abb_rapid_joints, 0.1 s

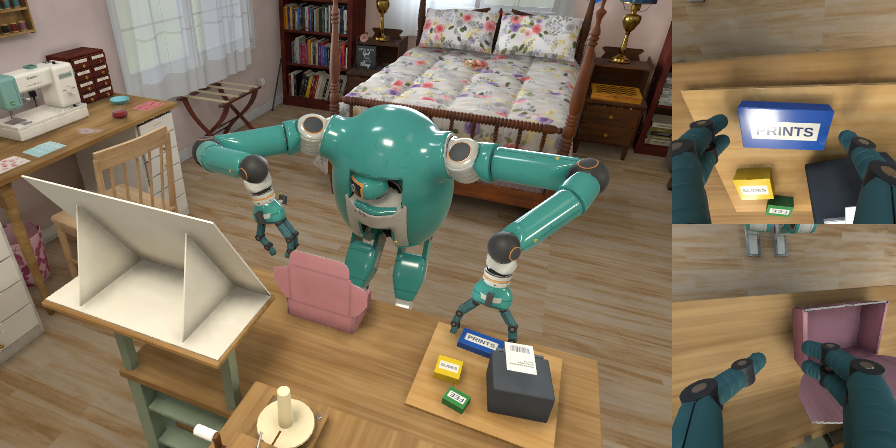R joints 86 71 -46 117 98 -87 -23, 452 -158 138, 1 27 -96, 2 96 27, 37, tips 0 -28 145, 12 26 147, -12 26 147. L joints 74 100 -63 117 87 -63 -57, 458 388 44, 18 -2 -98, 12 99 0, 116, tips 0 67 145, 12 -66 147, -12 -66 146. Torso joints 403. Base. Camera 1393 394 884, -79 -33 -52, -39 92 1
T_ROB_R: MoveAbsJ [85.7,71.3,-46.5,117.2,97.8,-86.5,-23.1], vmax, fine, tool0;
T_ROB_R: g_MoveTo 36.7;
T_ROB_R: Set_thumb [0.0,-27.6,145.3];
T_ROB_R: Set_index [11.5,26.2,146.6];
T_ROB_R: Set_middle [-11.5,26.2,146.8];
T_ROB_L: MoveAbsJ [73.9,99.6,-63.0,116.9,86.6,-63.0,-56.6], vmax, fine, tool0;
T_ROB_L: g_MoveTo 115.7;
T_ROB_L: Set_thumb [0.0,67.0,145.4];
T_ROB_L: Set_index [11.5,-65.7,146.6];
T_ROB_L: Set_middle [-11.5,-65.9,146.4];
Set_torso [403.3];
Set_base [0.0,0.0,0.0];

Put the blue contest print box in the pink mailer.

T_ROB_R: Set_thumb [0.0,-27.8,145.2];
T_ROB_R: Set_index [11.5,25.9,146.5];
T_ROB_R: Set_middle [-11.5,25.8,146.7];
T_ROB_L: MoveAbsJ [72.8,98.7,-63.6,116.8,85.1,-61.8,-55.8], vmax, fine, tool0;
T_ROB_L: g_MoveTo 116.0;
T_ROB_L: Set_thumb [0.0,67.6,145.6];
T_ROB_L: Set_index [11.5,-66.6,146.3];
T_ROB_L: Set_middle [-11.5,-66.0,146.4];
Set_base [0.0,0.1,0.0];
